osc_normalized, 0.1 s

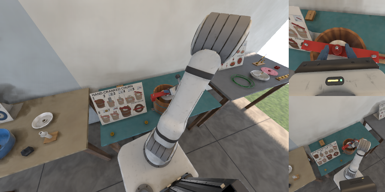R 397 -291 988, 70 10 -71, 13 -99 0, 54. Base. Camera -7 117 1564, 57 -27 -77, -43 -90 0

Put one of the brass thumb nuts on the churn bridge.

[-0.001, 0.021, 0.074, -0.003, 0.030, 0.063, 0.03, 0.000, 0.000, 0.000]
